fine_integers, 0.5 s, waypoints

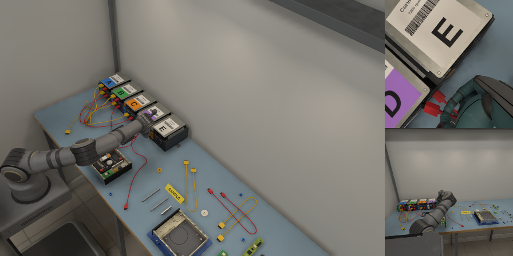R 616 -6 77, 21 87 -44, 10 -46 -88, 0, tips 15 30 90, 16 42 92, 6 37 54. Base. Camera -29 -872 1203, 54 44 -72, 71 -70 10
61614,-602,7715,-20321,367,-2809,0,1482,3032,9044,1604,4224,9159,576,3748,5431,0,0,0

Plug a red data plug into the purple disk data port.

61718,196,7966,-20235,3803,-4824,32,1571,3797,8639,1779,3512,8711,576,3748,5332,0,6,0
